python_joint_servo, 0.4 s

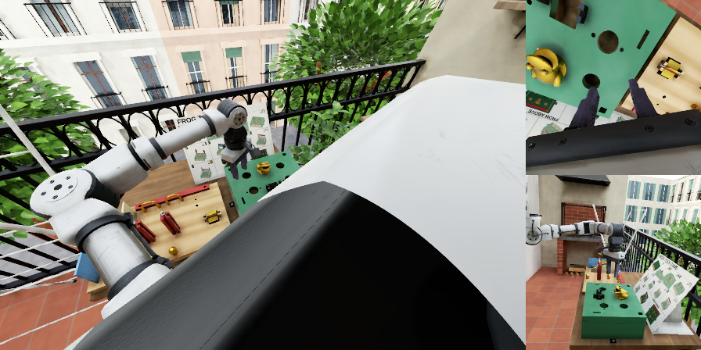R joints -15 97 83 107 82 94 69, 610 -307 181, 1 -1 -100, -31 95 -1, 45. Torso joints 607. Base. Camera 228 -55 639, 49 -47 -73, -69 -72 0
arm.servo_j([-0.254, 1.687, 1.457, 1.873, 1.434, 1.634, 1.201])
arm.gripper.move(0.045)
torso.move(0.607)
base.move(0.000, 0.000, 0.000)

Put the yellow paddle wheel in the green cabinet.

arm.servo_j([-0.399, 1.678, 1.479, 1.982, 1.442, 1.607, 0.935])
arm.gripper.move(0.039)
